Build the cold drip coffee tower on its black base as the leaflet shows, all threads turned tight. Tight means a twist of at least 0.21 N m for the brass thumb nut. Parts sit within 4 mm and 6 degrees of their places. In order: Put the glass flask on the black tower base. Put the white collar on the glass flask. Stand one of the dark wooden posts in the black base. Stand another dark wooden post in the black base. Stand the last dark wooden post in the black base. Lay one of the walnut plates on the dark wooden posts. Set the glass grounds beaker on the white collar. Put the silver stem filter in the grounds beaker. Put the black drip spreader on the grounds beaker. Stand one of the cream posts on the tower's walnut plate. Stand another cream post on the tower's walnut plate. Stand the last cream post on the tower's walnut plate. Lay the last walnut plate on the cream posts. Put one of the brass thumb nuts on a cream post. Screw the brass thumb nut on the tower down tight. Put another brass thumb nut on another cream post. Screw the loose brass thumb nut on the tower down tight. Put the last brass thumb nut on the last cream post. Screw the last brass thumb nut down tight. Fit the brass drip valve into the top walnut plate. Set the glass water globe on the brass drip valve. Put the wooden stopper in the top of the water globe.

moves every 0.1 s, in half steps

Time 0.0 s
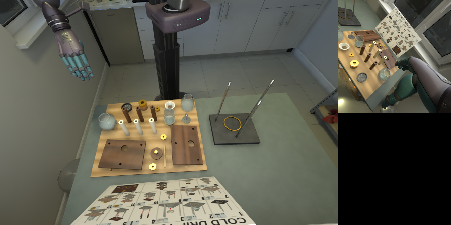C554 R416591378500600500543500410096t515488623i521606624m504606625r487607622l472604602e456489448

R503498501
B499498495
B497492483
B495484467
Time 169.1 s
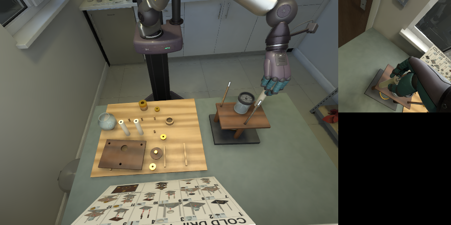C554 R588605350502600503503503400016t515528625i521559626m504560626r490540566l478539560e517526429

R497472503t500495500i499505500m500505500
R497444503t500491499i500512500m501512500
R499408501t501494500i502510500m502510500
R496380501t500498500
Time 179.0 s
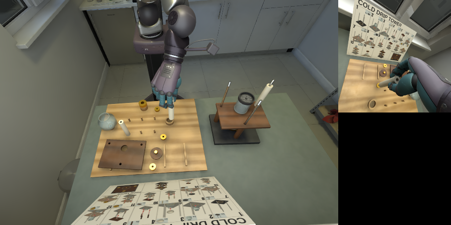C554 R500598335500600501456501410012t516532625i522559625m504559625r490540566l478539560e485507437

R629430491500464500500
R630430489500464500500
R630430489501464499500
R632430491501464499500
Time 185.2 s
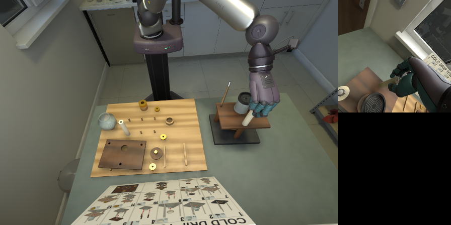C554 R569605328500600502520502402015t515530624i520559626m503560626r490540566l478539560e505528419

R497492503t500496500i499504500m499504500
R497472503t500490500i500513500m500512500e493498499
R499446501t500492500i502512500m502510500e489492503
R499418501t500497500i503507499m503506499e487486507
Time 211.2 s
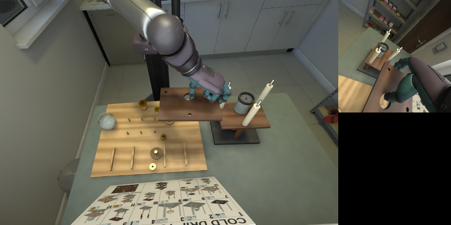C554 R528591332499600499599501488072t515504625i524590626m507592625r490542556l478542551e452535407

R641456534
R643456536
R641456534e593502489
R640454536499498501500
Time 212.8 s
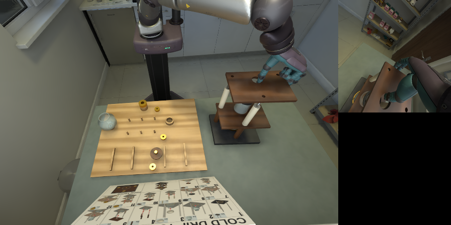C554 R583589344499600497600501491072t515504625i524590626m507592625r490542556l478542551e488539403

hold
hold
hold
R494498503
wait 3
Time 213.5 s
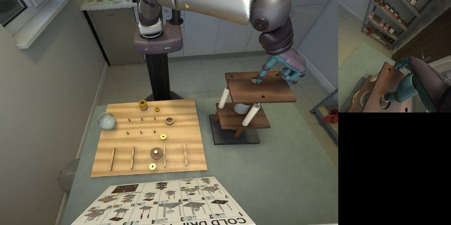C554 R582589344499600497600501491072t515504625i524590626m507592625r490542556l478542551e488538403

hold
R497496503497498500500
R496496504494498500500
R496496504492496500500
hold
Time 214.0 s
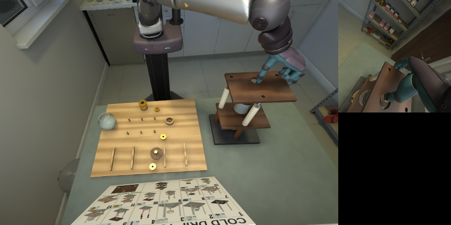C554 R582589344499600495600501492072t515504625i524590626m507592625r490542556l478542551e487538404

hold
hold
hold
R499502501497500500500
R499508501
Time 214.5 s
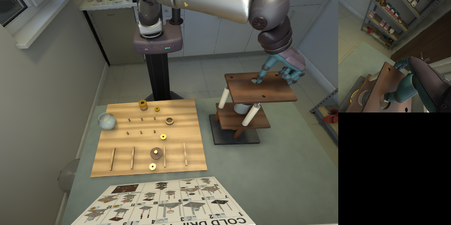C554 R582590344499600493600500493072t515504625i524590626m507592625r490542556l478542551e487537404

R497514503
R497516503
R497518503
R497518503
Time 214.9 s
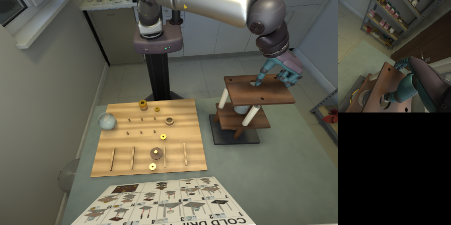C554 R582593344499600493600500493072t515504625i524590626m507592625r490542556l478542551e486538404

R497520503
R496520501
R496520501
R497520503
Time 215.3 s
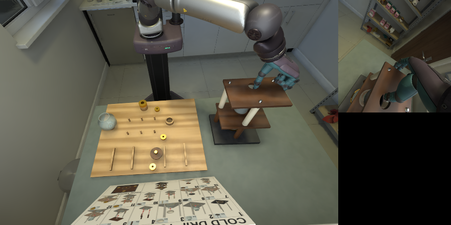C554 R582596344499600493600500493072t515504625i524590626m507592625r490542556l478542551e486538403

R497518503
R497516503
hold
hold
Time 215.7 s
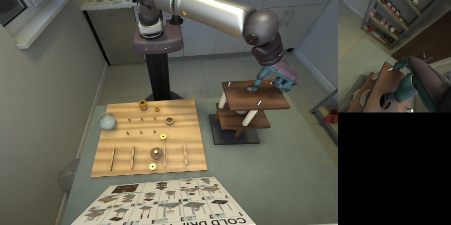C554 R582599344499600493600500493072t515504625i524590626m507592625r490542556l478542551e486539402

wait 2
R499498501t500518499i499491500m500491499
Rt501500500i500500501m500499500
Rt500498500i500502500m500502500
Rt500497500i500504500m500504500
Rt500497500i500504500m500504500
Ri500502500
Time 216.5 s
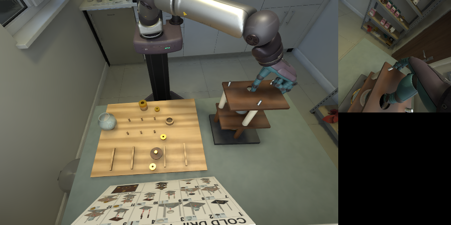C554 R582599344499600493600500493079t515500625i524594626m507595625r490542556l478542551e486539402

Rt500497500i500501500m500501500r500498503l500499501
Rr500498506l501498505
R497496503r500498506l500499504
Rr500500503l500499503
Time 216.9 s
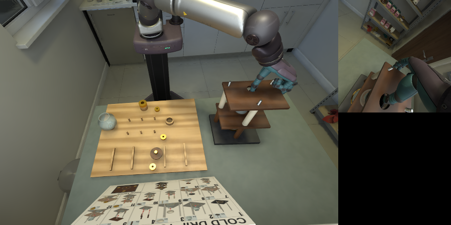C554 R582599344499600492600500493084t515497624i524596626m507597625r490540561l478540555e486539402

R497484503r500500502l500500502
R497462503r500500502
R497438503r500500502l500500502
R497418503r500500502
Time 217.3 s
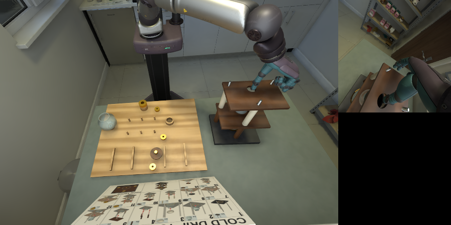C554 R582595344499600492600500493084t515497624i524596626m507597625r490540564l478540557e486538403

R499420504r500500502l500500502e513490510
R499432504
R499454504l501500501
hold
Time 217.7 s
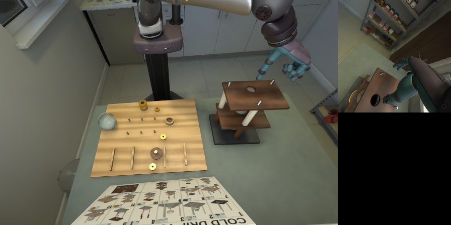C554 R582584344499600492600500493084t515497624i524596626m507597625r490540566l478540559e488536405

hold
Rl500499501
hold
hold
B500503500
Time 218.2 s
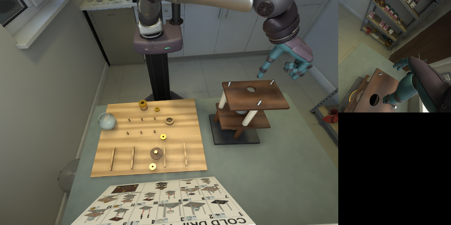C554 R582583344499600492600500493084t515497624i524596626m507597625r490540566l478539560e488536405

B500511500
B500522500
B500534500
B500545501
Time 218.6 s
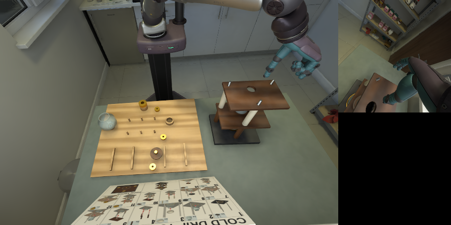C554 R587582344499600492600500493084t515497624i524596626m507597625r490540566l478539560e496536405

B499553501
B499559501
B499563500
B500565500
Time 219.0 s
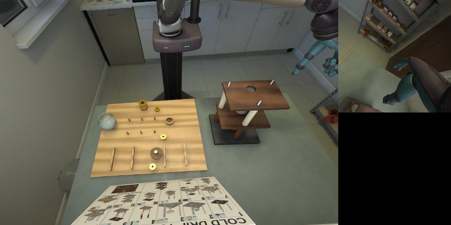C554 R614583346499600492600500493084t515497624i524596626m507597625r490540566l478539560e520536406

B500564500
B499560501
B499555501
B499548501
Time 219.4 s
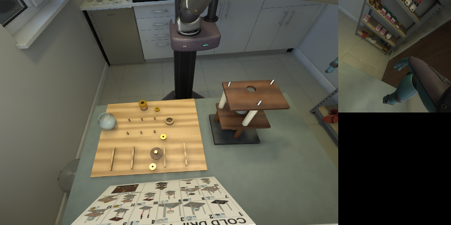C554 R637583347499600493600501493084t515497624i524596626m507597625r490540566l478539560e545536407

B500539500
B500528500
B500516500
hold
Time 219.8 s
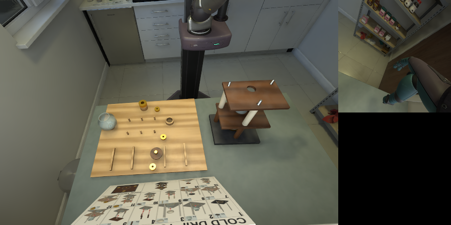C554 R652583347499600493600501493084t515497624i524596626m507597625r490540566l478539560e557536408

hold
hold
hold
hold
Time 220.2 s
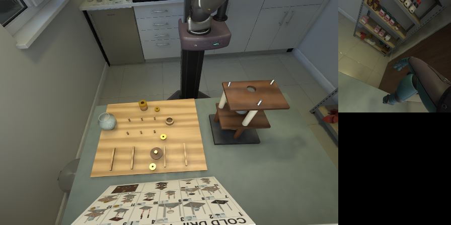C554 R651582347499600492600500493084t515497624i524596626m507597625r490540566l478539560e557536408

hold
hold
hold
R477498500500508500500t500509500i500492500m500490500
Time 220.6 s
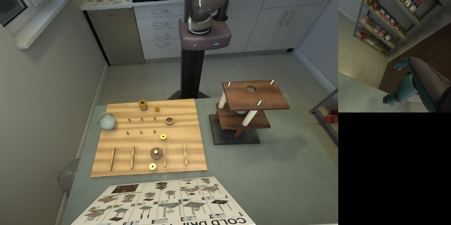C554 R652583347499600493600500493083t515497625i524595626m507596625r490540566l478539560e558536408

R455498500500518500500t500512500i500490500m500488500
R421498497500530497500t500511500i500490500m500488500
R397498495500540497500t500510500i500490500m500488500
R383500492500546497500t500510500i500490500m500489500
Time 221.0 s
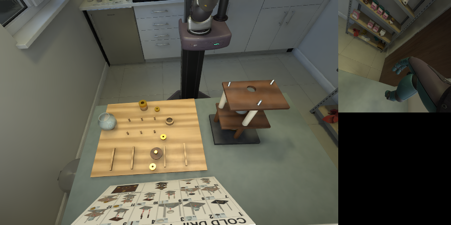C554 R640583346499600493597500477053t515512625i524581626m507579625r490540566l478539560e549530411

R376500491501550499500t500509500i500491500m500495500
R374500492501550499500t500502500m500497500
R373500490501550499500t500503500
R373500490500550497500t500505499i499496499m500496499l500500499
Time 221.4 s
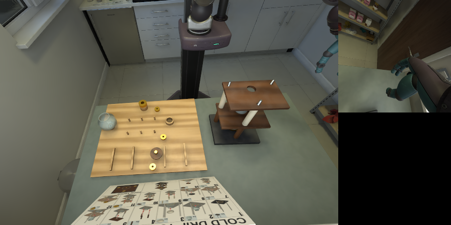C554 R621583345498600494588499452041t515518625i524574626m507574625r490540566l478539560e537519421

R373500490500550497500t500502500i500500499m500499500l501500500
R373500490501552499500m500501500
R374498492501552499500i500502500
R373500490501550499500
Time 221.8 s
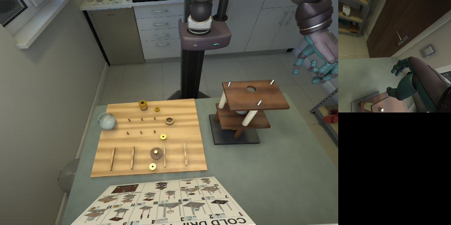C554 R601583343498600495571498429040t515519625i524574625m507575625r490540566l479539560e531511432

R373500490500550500500e484470558
R373500490501550499500
R373498490499550499500
R373498490500550497500
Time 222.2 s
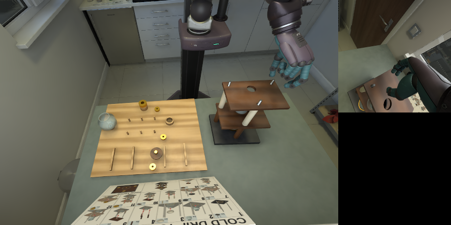C554 R581583341497600496549498413040t515519625i524574625m507575625r490540566l479539560e529507441

R374500492499550499500
R373500490501550499500
R376500491501550499500
R374498489501552499500
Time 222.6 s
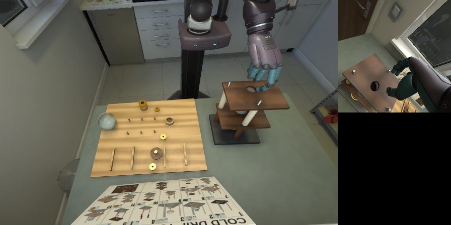C554 R562584339498600497523498403040t515519625i524574625m507575625r490540566l479539560e530504447

R374500492501552499500
R373500490500550500500
R374500492500550500500
R373500490500550500500
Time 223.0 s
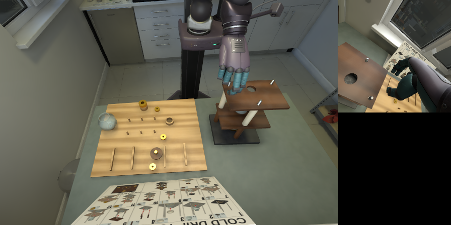C554 R542584337498600498495498400040t515519625i524574625m507575625r490540566l479539560e531503449

R376502491500550497500
R376508491500550497500
R374514492501550499500
R373522490500552500500
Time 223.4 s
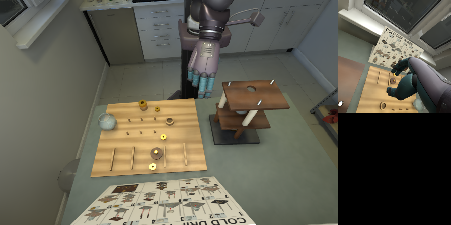C554 R522585335499600499468499405040t515519625i524574625m507575625r490540566l479539560e531504447

R373534490500552500500e489518460
R376550491500550500500
R378566491501548499500
R387586493501546499500
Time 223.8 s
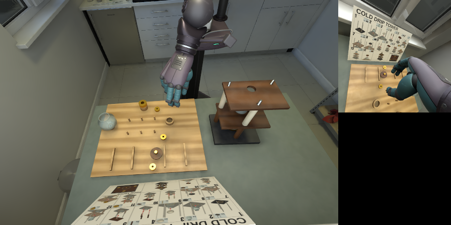C554 R505592334499600500446499416040t515519625i524574625m507575625r490540566l479539560e529507440

R398600494500540500500
R417616495500534500500
R434626495500528500500
R451636498500520500500
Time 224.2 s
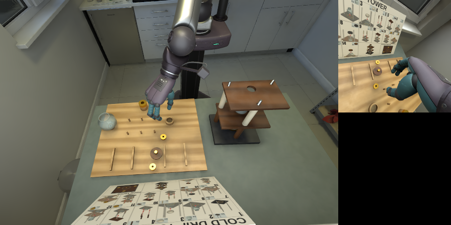C554 R489612332500600501429501430040t515519625i524574625m507575625r490540566l479539560e528514429

R465642498499514501500
R479644501499508501500
R487644501
R494632503
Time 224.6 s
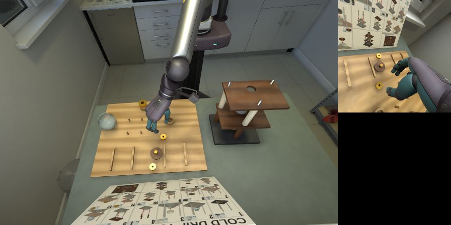C554 R485635332500600500426500433040t515519625i524574625m507575625r490540566l479539560e529524417

R500618503500502500500
R500590503
R500562503
R500534503
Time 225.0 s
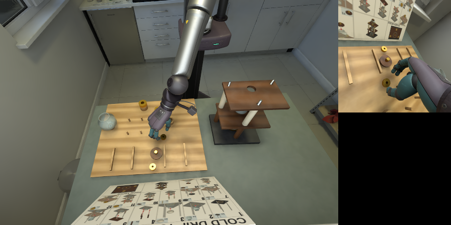C554 R485649332500600501425500434040t515519625i524574625m507575625r490540566l479539560e532534408

hold
hold
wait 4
R500500500
R501500499
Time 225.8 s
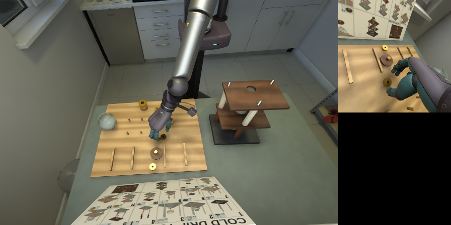C554 R485650332500600500425500434040t515519625i524574625m507575625r490540566l479539560e533535407

hold
hold
hold
R500518503
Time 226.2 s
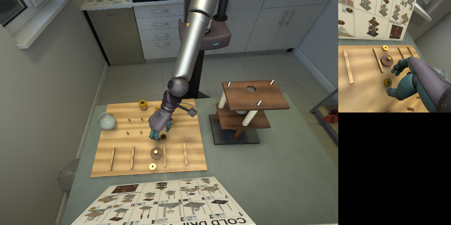C554 R486651332500600500425500434040t515519625i524574625m507575625r490540566l479539560e533535407

R500536503
R501546504
R500542503
R500526503
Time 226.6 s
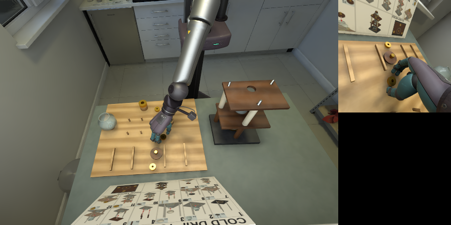C554 R486657332500600500425500434040t515519625i524574625m507575625r490540566l479539560e535539404

hold
hold
hold
Rt500506500i500496500m500495500
hold
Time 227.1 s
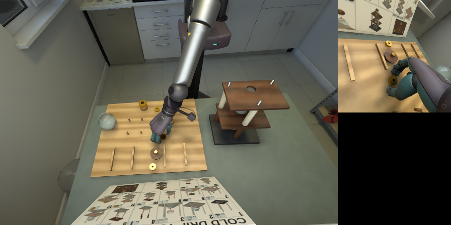C554 R486658332500600500425500434038t515520625i524573625m507574625r490540566l479539560e535541403

Rt500506500i500496500m500495500
Rt500505500i500496500m500495500
Rt500505499i500496500m500495500
Rt500506499i500496500m500495500
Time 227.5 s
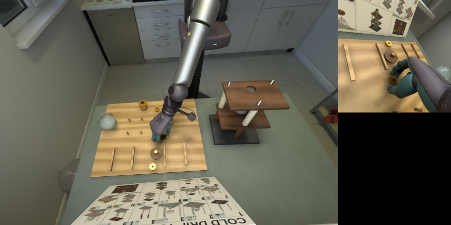C554 R486658332500600500425500434026t515526625i524568625m507566625r490540566l479539560e535541403

Rt500505500i500496500m500495500
Rt500499500i500496500m499500500
Ri500495500
Rt500507498i500498499m500496498l500500499
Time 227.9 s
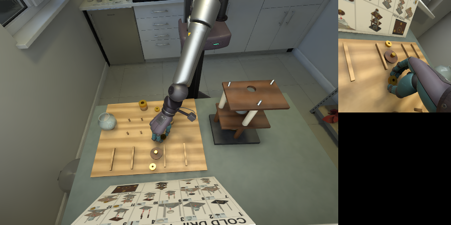C554 R486658332500600500425500434023t515526625i524564626m506565626r490540566l479539560e535541403

Rt501515497i499497499m500493498r500500497l500500498
Rt501512497i499499499m500495498l501500497
R499496501t501512497i499496499m500495498r500500497
R499482501i499494498m500494498r500500497l501500497e489486508
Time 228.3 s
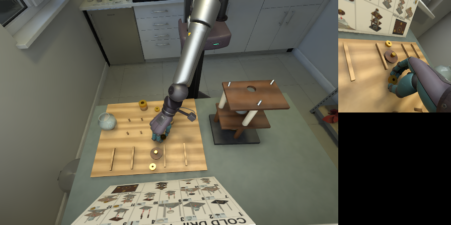C554 R486658332500600500425500434020t516529624i523565625m506564625r490540563l479539557e535541403

R497464503r500500497e483474517
R499442504t501512497m500493498r500500497l500500498e480458528
R499432504r500500497l500500498
R500436503t501513496l500500498
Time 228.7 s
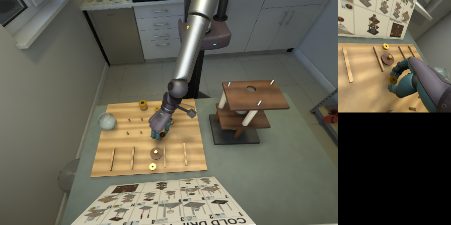C554 R486652332500600500425500434020t516529624i523565625m506564625r490540559l479539554e533535407

R501450501r500501498l500501498
R500470503
R501484501t501514496i499493498m499492497l500501499
Rr499501499l500501499
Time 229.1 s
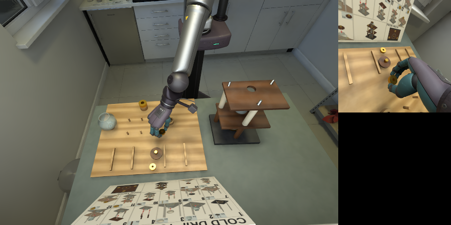C554 R486645332500600500425500434020t516530624i523565625m506564625r491540558l479540552e531531410

hold
Rr500501499l500501499
hold
R499486501t501515496r500502499
R499462501i499492498l500501500
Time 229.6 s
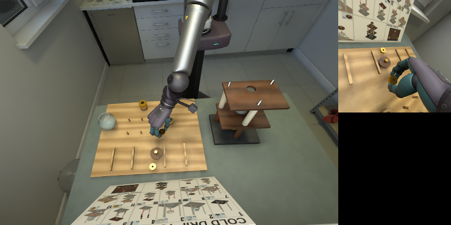C554 R486645332500600500425500434019t516530624i523565625m505563625r490542556l478541551e531531410

R500428503t501516495m500492496
R501394504
R507372504500498500500
R514360506500494500500
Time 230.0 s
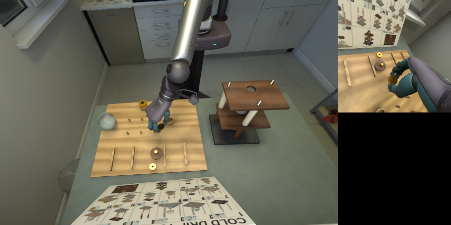C554 R486631332500600500425500434019t516530624i523565625m505563625r490543556l478542551e530523417

R527358507500490500500
R541360510500484500500
R559368515500480500500e498442581
R578376516500474500500
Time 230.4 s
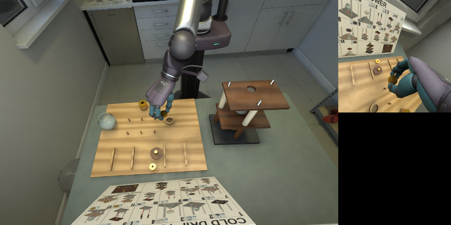C554 R491610333500600500430500428019t516530624i523565625m505563625r490543556l478542551e529513429

R595390519500468500500
R609404522500462500500
R620424525500458500500
R630440527500456500500
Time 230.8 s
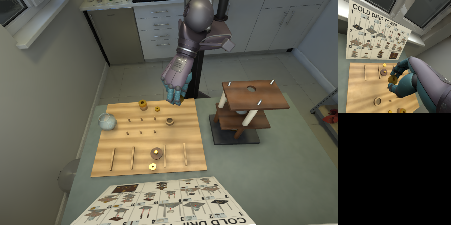C554 R507594336500600500445500417019t516530624i523565625m505563625r490543556l478542551e531506441

R637454528499454501500
R640464528499452501500
R641474529500450500500
R641478529500450500500
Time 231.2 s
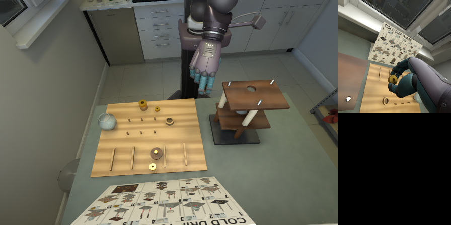C554 R529587340499600499468499405019t516530624i523565625m505563625r490543556l478542551e534502450

R641480529500450500500
R644480529500450500500
R644480529500450500500
R644482529500450500500
